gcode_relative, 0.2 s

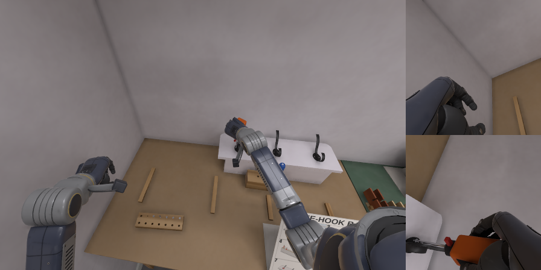R 638 -289 1151, 53 -57 -63, 75 66 4, 36, tips 15 20 124, 22 70 125, 4 71 125, -12 69 122, -27 66 109. L 460 212 1215, 26 0 -97, -97 0 -26, 13, tips 15 -27 124, 15 -67 126, 6 -43 74, -10 -41 66, -22 -39 60. Base. Camera 114 -17 1707, 69 -14 -71, -20 -98 0

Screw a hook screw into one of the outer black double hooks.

T1 G91 G1 X-1.7 Y1.1 Z10.2 A0.0 B0.0 C0.0 S21.2
